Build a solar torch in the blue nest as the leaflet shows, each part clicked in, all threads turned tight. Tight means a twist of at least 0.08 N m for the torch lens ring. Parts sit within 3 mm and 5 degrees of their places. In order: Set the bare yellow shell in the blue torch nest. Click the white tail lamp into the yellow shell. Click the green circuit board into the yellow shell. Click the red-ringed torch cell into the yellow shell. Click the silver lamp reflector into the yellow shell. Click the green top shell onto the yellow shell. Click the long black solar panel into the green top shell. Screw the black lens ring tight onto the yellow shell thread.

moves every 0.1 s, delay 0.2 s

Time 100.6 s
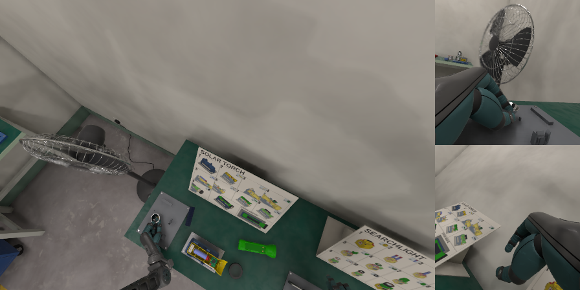C569 R594699198482564574476424560017t515524624i515569625m506544575r490540566e623602168 L428742248517552584580542458000t515460624i516446626m506456569r490459561e417645192 E506569

L500488500
L500475499499501500500
L502463498499502500500i501507498m500499499r500499499e454478478
L506455495495507501500e446470480
L514453492491513501500e443464484
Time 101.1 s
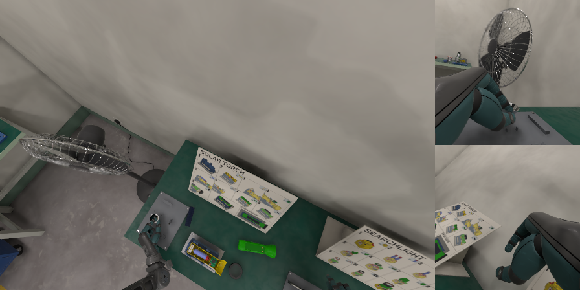C569 R594699198482564574476424560017t515524624i515569625m506544575r490540566e623602168 L428734248517553583580542457000t515460624i516446625m506456565r490459558e410642187 E506569

L520459488487518501500
L526470486485522502500
L529479485483525503500
L530485485483525505500
L529488485484525507500
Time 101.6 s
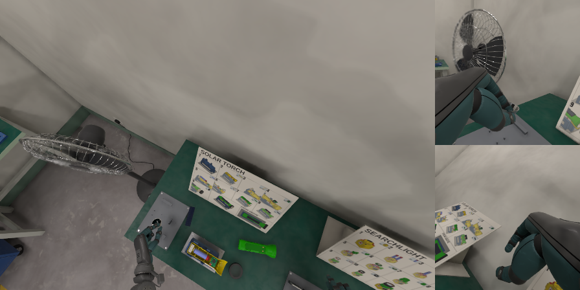C569 R594698198481564574476424560017t515524624i515569625m506544575r490540566e623602168 L438715241536570562562531428000t515460624i516446626m506455565r490458558e383624181 E506569

L530491485484525508500
L530493485485525510500e485489515
L531495485486525511500
L531496486487524512500
L530497485488523513500
